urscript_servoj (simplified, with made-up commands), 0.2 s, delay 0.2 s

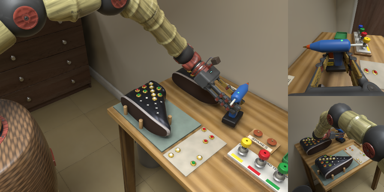R joints -7 66 13 58 -81 60 -48, 868 -132 93, 34 -82 -45, -92 -39 1, 46. Torso joints 265. Camera 226 -577 694, 38 68 -63, 88 -48 0
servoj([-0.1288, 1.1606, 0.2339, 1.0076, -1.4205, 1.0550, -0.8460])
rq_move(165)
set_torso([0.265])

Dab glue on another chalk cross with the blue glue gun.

servoj([-0.1292, 1.2070, 0.1825, 1.0261, -1.4325, 1.0520, -0.8206])
rq_move(127)
